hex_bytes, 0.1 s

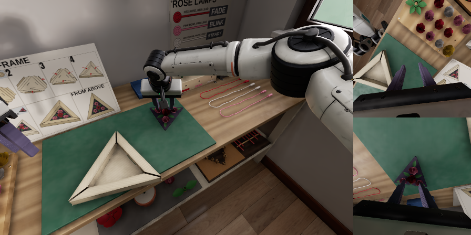R -50 436 488, 0 91 41, -100 0 -1, 47. L -413 363 235, 1 100 0, -97 1 25, 46. Base. Head -6 46. Camera 1273, 0 72 70, 100 0 0

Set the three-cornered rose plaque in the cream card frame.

7FD802809800800800A26800800800800800800A4B800800800800800
